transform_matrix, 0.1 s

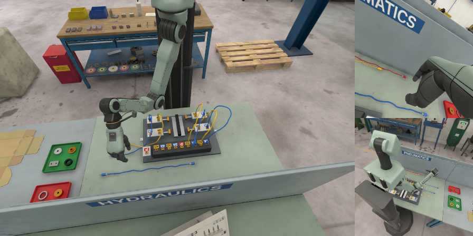R 617 -205 260, -1 13 -99, 100 2 -1, 27, tips 19 24 149, 19 88 150, 8 53 89, -13 48 79. Base. Camera 982 78 1033, -62 -4 -79, -6 100 -1
matrix: -0.023 1.000 -0.008 0.617 0.992 0.023 0.126 -0.205 0.126 -0.005 -0.992 0.260; gripper: 0.027; thumb: 0.019 0.024 0.149; index: 0.019 0.088 0.150; middle: 0.008 0.053 0.089; ring: -0.013 0.048 0.079
base: 0.000 0.000 0.000

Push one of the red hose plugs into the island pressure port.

matrix: -0.023 1.000 -0.004 0.615 0.992 0.023 0.127 -0.205 0.127 -0.001 -0.992 0.261; index: 0.019 0.089 0.150
base: 0.010 0.000 0.005
